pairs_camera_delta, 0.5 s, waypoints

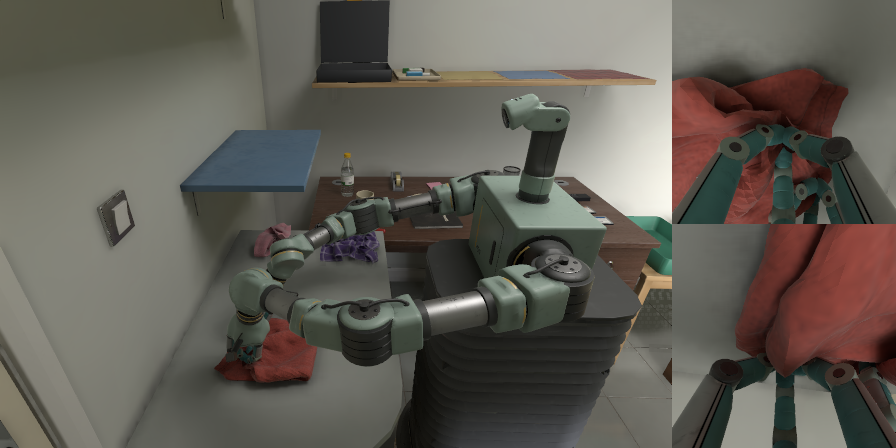R -239 276 1035, -49 83 26, -9 25 -96, 0, tips 0 -9 147, 3 8 145, -5 4 148. L -220 323 951, -18 79 58, -94 2 -33, 0, tips 0 6 147, 6 -2 148, -10 -7 148. Base. Camera 1543, -2 -88 -48

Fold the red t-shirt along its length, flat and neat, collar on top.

R: position x=+4 y=-30 z=-11 rotation rx=-0.1 ry=-0.6 rz=+0.1 grip=+30 thumb thumb_x=+0 thumb_y=+26 thumb_z=-17 index index_x=-24 index_y=-20 index_z=-23 middle middle_x=+30 middle_y=-19 middle_z=-29 | L: position x=+7 y=-24 z=-21 rotation rx=+0.5 ry=-0.1 rz=+0.1 grip=+33 thumb thumb_x=+0 thumb_y=-25 thumb_z=-17 index index_x=-32 index_y=+16 index_z=-28 middle middle_x=+33 middle_y=+21 middle_z=-28 | base forward=+0 left=+0 turn_left=+0.0
